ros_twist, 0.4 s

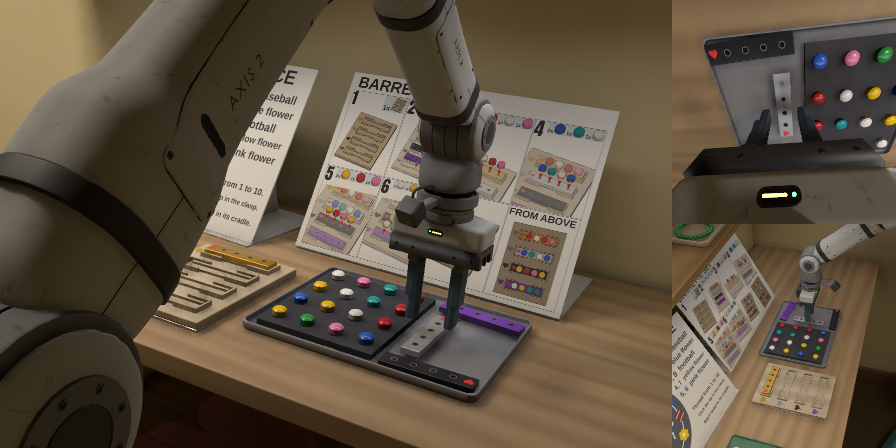R 605 248 43, -1 1 -100, -41 91 1, 38. Camera -9 -343 419, 58 75 -31, 80 -59 8

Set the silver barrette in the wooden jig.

twist: {linear: {x: 0.001, y: 0.000, z: -0.022}, angular: {x: 0.00, y: 0.00, z: 0.00}}
gripper: {position: 0.038}
